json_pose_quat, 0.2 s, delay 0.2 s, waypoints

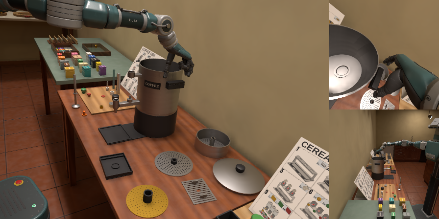R 598 -583 331, 1 -3 -100, 96 -27 1, 94, tips 15 -8 124, 24 101 126, 7 101 125, -10 41 66, -22 39 59. Base. Camera -171 -1206 656, 68 58 -45, 69 -71 12
{"arm": {"position": [0.598, -0.583, 0.331], "rotation": [0.012, 0.798, 0.602, -0.006], "gripper": 0.094, "thumb": [0.015, -0.008, 0.124], "index": [0.024, 0.101, 0.126], "middle": [0.007, 0.101, 0.125], "ring": [-0.010, 0.041, 0.066], "little": [-0.022, 0.039, 0.059]}, "base": [0.000, 0.000, 0.000]}

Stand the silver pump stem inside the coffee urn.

{"arm": {"position": [0.565, -0.560, 0.355], "rotation": [0.005, 0.797, 0.603, -0.008], "gripper": 0.068, "thumb": [0.015, 0.007, 0.124], "index": [0.024, 0.088, 0.125], "middle": [0.007, 0.087, 0.125], "little": [-0.022, 0.040, 0.059]}, "base": [0.000, -0.001, 0.000]}
